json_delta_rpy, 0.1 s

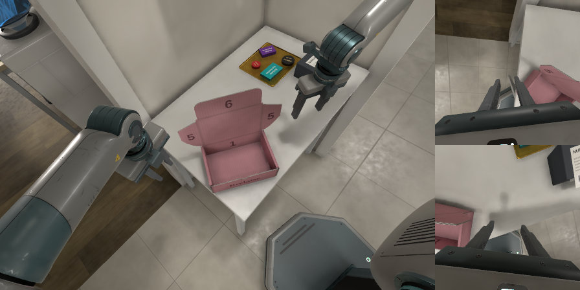R 490 -149 927, 7 -2 -100, -30 -96 0, 76. L 578 341 983, 9 -4 -99, 40 -91 8, 40. Base. Camera 267 304 1539, 44 -21 -88, -58 -81 -10

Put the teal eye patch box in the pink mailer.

{"right": {"position": {"x": 24.1, "y": -10.7, "z": -4.4}, "rotation": {"roll": -0.4, "pitch": -0.2, "yaw": 1.9}, "grip": 0.65}, "left": {"position": {"x": 0.3, "y": -0.4, "z": -0.2}}}
